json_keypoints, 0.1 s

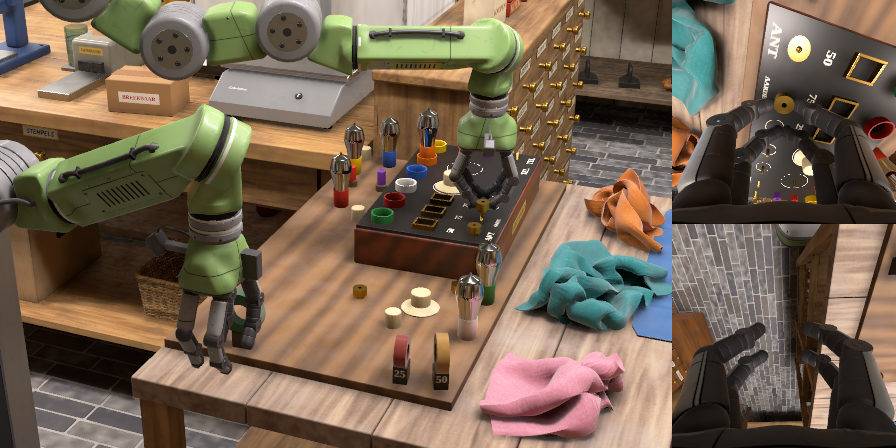R 503 -179 152, 0 0 -100, 0 100 0, 40, tips 18 -28 146, 18 28 146, -18 28 146, -18 -28 146. L 653 434 121, -2 7 -100, -96 -27 0, 18, tips 18 17 147, 18 -17 146, -18 -7 146, -18 4 147. Base. Camera 1036 -1121 821, -34 84 -43, 93 38 0
{"right": {"points": [503.2, -179.3, 272.1, 503.0, -209.3, 152.2, 503.0, -149.6, 152.1], "thumb": [18.4, -27.8, 146.2], "index": [18.4, 27.9, 146.5], "middle": [-18.4, 28.2, 146.3], "ring": [-18.4, -28.2, 146.4]}, "left": {"points": [655.3, 425.5, 240.9, 634.7, 429.2, 121.2, 671.0, 439.4, 121.2], "thumb": [18.5, 16.7, 146.5], "index": [18.4, -17.0, 146.0], "middle": [-18.4, -7.4, 146.5], "ring": [-18.4, 4.3, 146.6]}, "base": [0.0, 0.0, 0.000]}

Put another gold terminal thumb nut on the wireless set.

{"right": {"points": [502.9, -179.4, 272.1, 502.8, -209.5, 152.1, 502.8, -149.4, 152.1], "thumb": [18.4, -28.1, 146.3], "index": [18.4, 28.2, 146.5], "middle": [-18.4, 28.5, 146.5], "ring": [-18.4, -28.5, 146.5]}, "left": {"points": [654.5, 425.2, 236.0, 641.2, 431.0, 116.4, 662.8, 437.0, 116.4], "thumb": [18.5, 12.4, 145.2], "index": [20.4, -11.0, 144.0], "middle": [-18.4, 0.0, 143.3], "ring": [-18.4, -3.1, 143.3]}}
